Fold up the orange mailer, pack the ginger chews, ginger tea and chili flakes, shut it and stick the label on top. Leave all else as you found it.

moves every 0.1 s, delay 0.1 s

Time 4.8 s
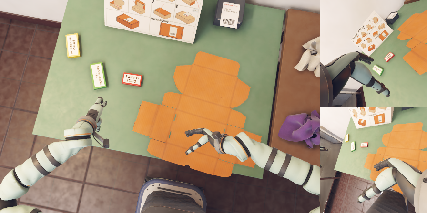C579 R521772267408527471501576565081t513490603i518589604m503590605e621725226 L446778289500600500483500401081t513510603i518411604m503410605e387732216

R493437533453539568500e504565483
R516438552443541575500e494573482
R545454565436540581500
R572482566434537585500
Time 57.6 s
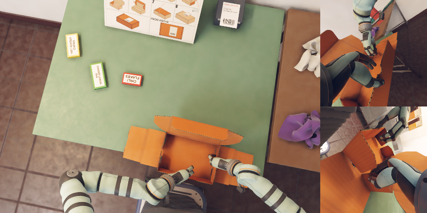C579 R558837255506595531402499521000t515538601i519548604m504548604e628777189 L524829239518598511417521448041t513488604i518434605m503435605e423781231

R499504497511500496500 L502497510t499499500
R499504497514501496500
R499504497515501496500 L501498501t499498500
R499504497515500496500 Lt499497500
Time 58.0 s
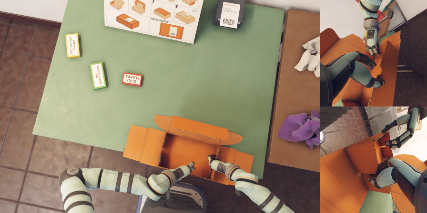C579 R558837255510588547402499522000t514538601i519548604m504548605e626781182 L524828242518598511417521448042t513489604i518434605m503435605e424779233

R499505497515500496500
R499505497515500495500
R499505497515500495500 Lt499496500
R499505498516500495500
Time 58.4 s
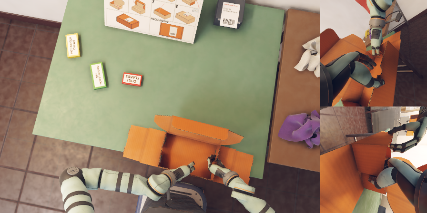C579 R558837255514574565402499522000t513538601i519547604m504548605e622787171 L525828242518598511417521448041t513488605i518434605m503435605e424779233

R500505498515501496500
R500504498509501497500
R500504499
Rt505523486i498480489m500495497 L500499501
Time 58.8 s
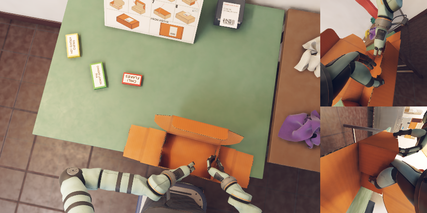C579 R558838255517562577403499523000t513538601i519547604m504548605e617792161 L524828242518598511417521448040t513487605i518434605m503435605e424779233

Lt499497499
L500499499t499500499i500497500m500497500
L497497494t499507499i500492500m500491500
L494493489t499515500i500487500m500486500
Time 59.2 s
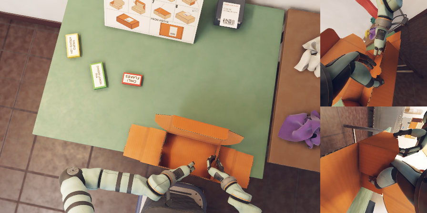C579 R558838254518563576403499523000t512538601i517547604m503548604e617792161 L524828242518598511417521448041t512487604i518433605m503433605e424779233

L490481493t500519500i500484500m500484500
L486471500500501500500t501518499i500485499m500484500
R500503500 L476479508502507498500e472467509
L466493514503513495500i500495499
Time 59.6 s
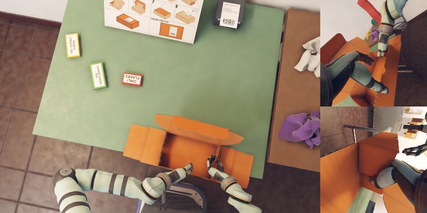C579 R558838254517563576403499523000t512538601i517547604m503548604e617792161 L519820240519598511416522450081t512508604i518414605m503414605e419776233

L461499517502516494500
L460499517502517494500
Rt507523486i500481490 L459499519502517493500
L457500520501516492500
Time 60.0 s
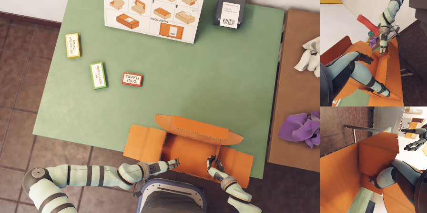C579 R558838254517563576403499523000t512538601i517547604m503548604e617792161 L502819247530595510409531472081t513511603i518410604m503411605e403757233

L454500520501515491500
L452499520501514491500
L452499518500512491500
L452501516500509491500
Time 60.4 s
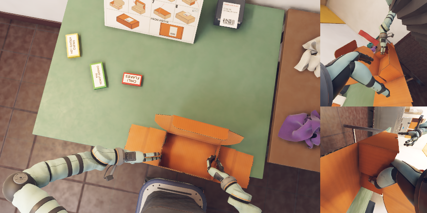C579 R558838255517562576403499523000t513538601i517547604m503548604e617792161 L482818255544590504411544492081t513511603i518410604m503411605e395742229

L452508509500506491500
L452514501499503491500
L455520493500499491500
L458525486500495491500
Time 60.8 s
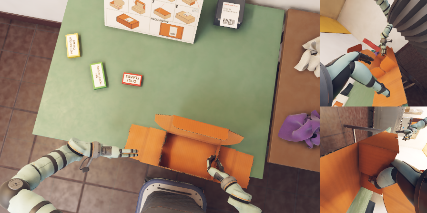C579 R558838255517562576403500523000t513538601i517547604m503548604e617792161 L462822257556583501417556498081t513511603i518410604m503411605e392742224

L460528482500492491500
L463530481501489491500
L471535483501486492500
L481540485501485492500
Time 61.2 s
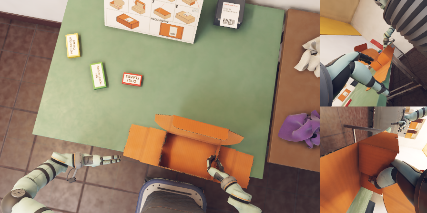C579 R558838255518562576403500523000t513538601i517547604m503548604e617792161 L446835250567574510427567489081t513511603i518410604m503411605e390753215

L493543489502484493500
L502544493503483494500
L506543494503483494500
L507539495503485495500
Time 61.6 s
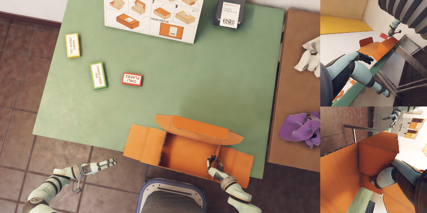C579 R558838255518562576403500523000t513538601i517547604m503548604e617792161 L443853247570565529440576475081t513511603i518410604m503411605e397773207

L505524496502490497500
hold
hold
L501500500
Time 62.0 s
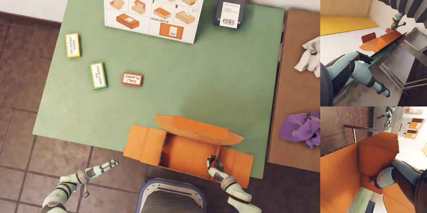C579 R558838254518562576403500523000t513538601i517547604m503548604e617792161 L444862246569561538447579471081t513511603i518410604m503411605e408786203

hold
L503499502
L515500513500501500500
L527500523500502500500
L529499523
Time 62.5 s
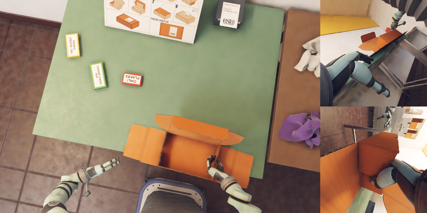C579 R558838254518562576403500523000t513538601i517547604m503548604e617792161 L447862248570561538446579471081t513511603i518410604m503411605e409787204

L526497517500501501500
Rt507524485 L516488511500502501500
L509478510499503500500t500497501i500503501m496495500e482481510
L507469510499505500500m498490499
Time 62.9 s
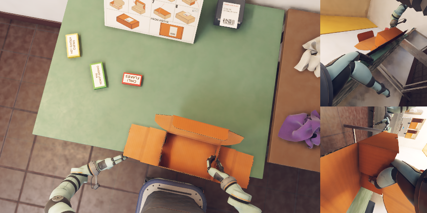C579 R558838254518562576403500523000t513538601i517547604m503548604e617792161 L456861254570562536444579473081t513511603i518411604m508422606e410786208

L507463511499508501500m495489500
L510460512498510503500t500497501i499503501m497488500
L513459514498512504500i499503500m494490500
L516462509498514504500t500495500i499504500m498499499
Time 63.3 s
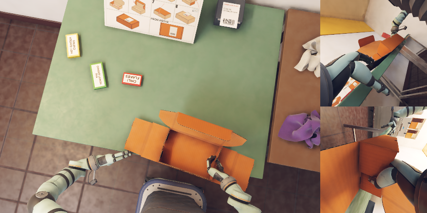C579 R558838254518562576403500523000t514538601i517547604m503547604e616793161 L460847257572564527439577479079t513508604i518414605m505419606e400773214

Rm500498499 L520463509499514503500t500495500i500503500m499503500
L526465512499515504500t500496500i500504500
L531467515499516504500t500496500i500504500m500503500
L536471516499516502500t500495500i500504500
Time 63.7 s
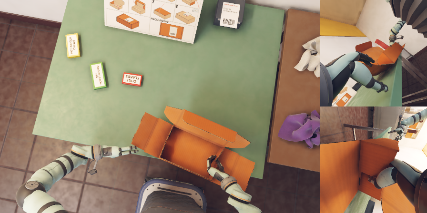C579 R558837255518562576403500523000t514538601i517548604m503547603e616793161 L468832262571569510431572491068t513502605i518419606m504423605e397760223

L539476514499517501500i500504500m500502500
Rt502522487i500481491m501494497 L539482509500518500500t500496500i500504500
L539487504500517500500t500498500i500501500m499500500
L540492499500512500500t500490500i500505500m499502500e528501523
